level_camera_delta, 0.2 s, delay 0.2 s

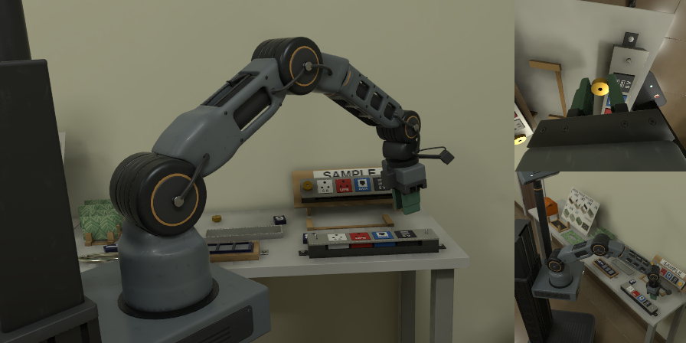R 316 369 1102, 13 99 10, 27 6 -96, 26. Base. Camera 458, -2 24 97, 100 6 0

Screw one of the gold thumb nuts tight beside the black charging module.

R531507459488488514476 B500500500
